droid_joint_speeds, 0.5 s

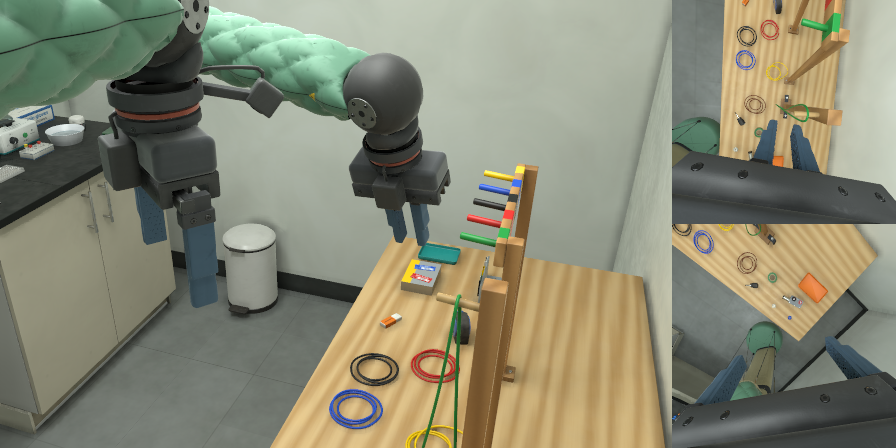R joints 6 124 18 124 -49 89 -142, 497 -408 1522, 0 0 -100, 0 -100 0, 110. L joints 116 -7 -104 67 -78 82 -78, 837 -311 1406, 31 6 -95, 49 -86 11, 20. Torso joints 857. Camera 357 -880 1799, 48 75 -46, 84 -54 0

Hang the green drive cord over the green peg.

[-0.01, 0.01, 0.01, 0.00, 0.01, -0.01, 0.01, 0.00, -0.03, -0.22, -0.04, -0.23, -0.06, 0.00, 0.18, 0.82, 0.000]
